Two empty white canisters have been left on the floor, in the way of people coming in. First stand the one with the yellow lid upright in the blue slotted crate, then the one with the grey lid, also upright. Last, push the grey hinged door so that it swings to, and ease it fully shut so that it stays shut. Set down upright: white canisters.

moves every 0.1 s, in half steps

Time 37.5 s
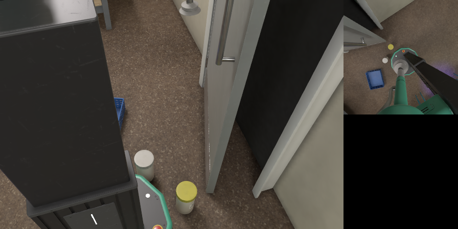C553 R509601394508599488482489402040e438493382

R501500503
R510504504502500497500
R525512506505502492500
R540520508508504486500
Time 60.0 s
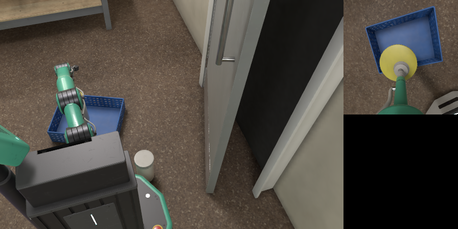C553 R370840528495599514597509475000e402745449

R479492508505496503500
R492494502
hold
hold
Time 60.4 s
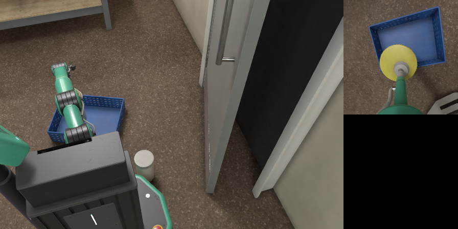C553 R367840528494599514597509477000e401748450

R502510501
R504530500
R506556499
R504574498
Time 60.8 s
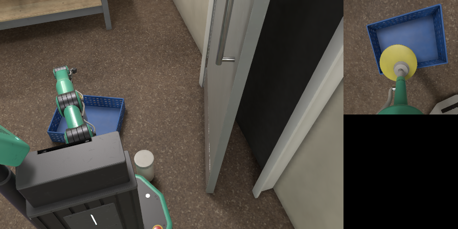C553 R367848528494599514597509477000e401751451

R501586498
R499586502
R501572503
R501552503
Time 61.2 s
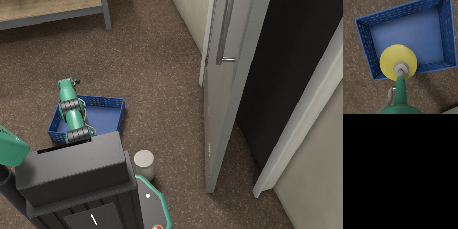C553 R368867528494599514597509477000e400765452

R499532502
R499520502
R498508503
R500508500502500501530
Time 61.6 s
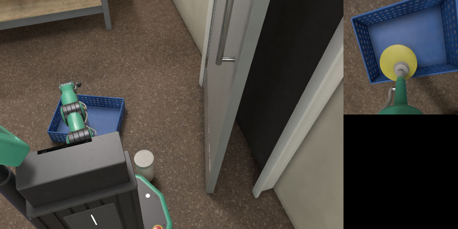C553 R368872528494599515597510477000e400769452

R500508500
hold
hold
hold
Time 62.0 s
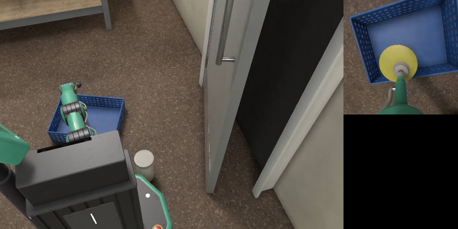C553 R367873528494599515597510477040e400769452

hold
hold
R502484497
R505464492
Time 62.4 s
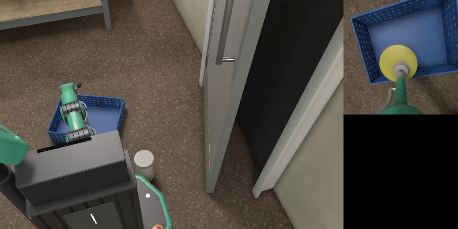C553 R368871528493599515597510477040e400767452

R508440486
R517424480500502500500
R534424467500504500500
R555440454500506500500
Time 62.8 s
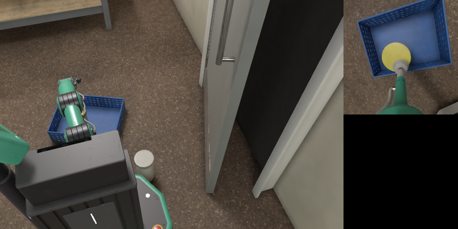C553 R370859525493598516597510476040e402747449

R570464447500510500500
R580486444498512499500
R584498441498512499500
R584502441498512499500
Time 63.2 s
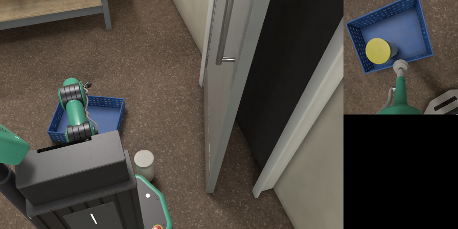C553 R388853511495598517594511468040e410731444

R584502441498512499500
R584504441498514499500
R583502443500516500500
R583502443500518500500
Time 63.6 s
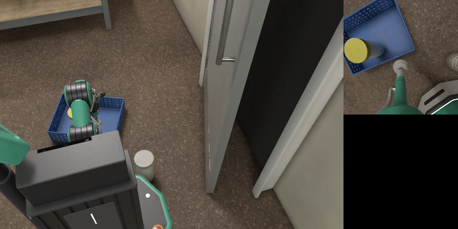C553 R406853498496598518590511458040e419722439

R583502443498518499500
R584504441498518499500
R583504443498520499500
R584502444498522499500
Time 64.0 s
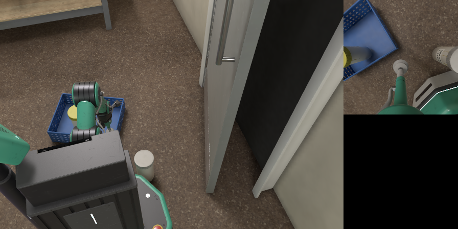C553 R425854485499598517583511445040e428717434

R583502443500524500500
R583502443500524500500
R585504442498526499500
R585504442499528497500
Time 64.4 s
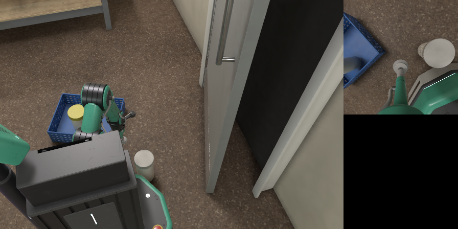C553 R443855472502599517571511431040e437714429

R584504441499530497500
R584504444500530500500
R577510449500528500500
R567516457500524500500
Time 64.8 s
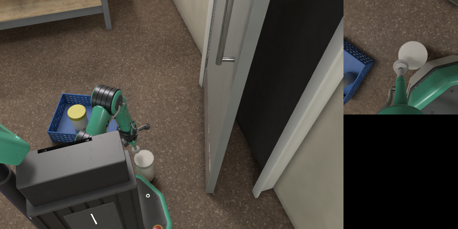C553 R458856461506598517556511418040e447713425

R547522470500516500500
R527522486500508500500
R515512495
hold
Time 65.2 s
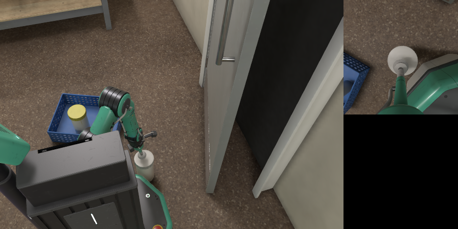C553 R466861455507598516547511413040e453716426

hold
hold
hold
hold
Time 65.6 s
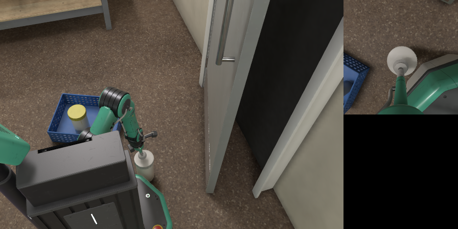C553 R466861455507598516547511413040e453716426

hold
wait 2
R501516503
R502530504
R503536502
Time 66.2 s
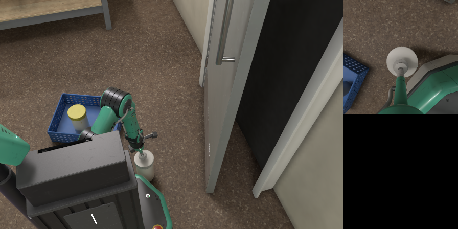C553 R466863455507598516547511413040e454719428

R502534504
R502530504
R502522501
R502518501
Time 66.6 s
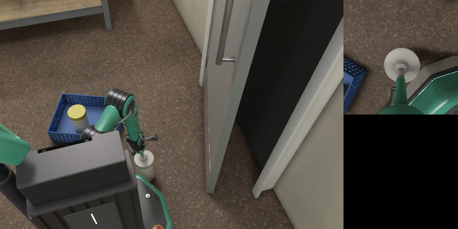C553 R467871456507598516547511413040e456725431

R502516501
R501510503
hold
hold
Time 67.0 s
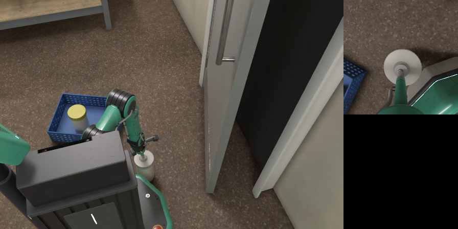C553 R467873457507598516547511413040e456727433

R499502497500500500460
hold
hold
hold
